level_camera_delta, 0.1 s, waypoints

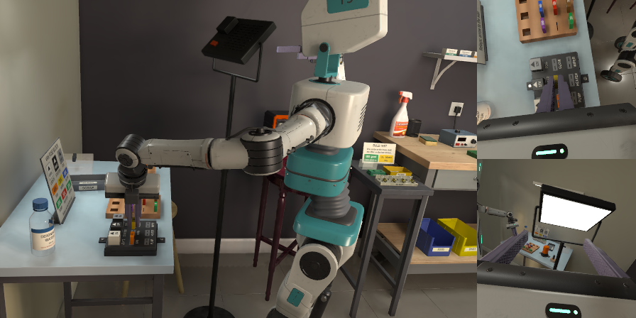R 222 93 1704, -85 7 -52, -52 -8 85, 128. L -232 535 975, -7 91 40, 98 0 18, 8. Base. Camera 597, 3 32 95, 99 -10 0

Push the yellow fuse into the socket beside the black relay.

R500500500 L499508500502500501492 B500499500
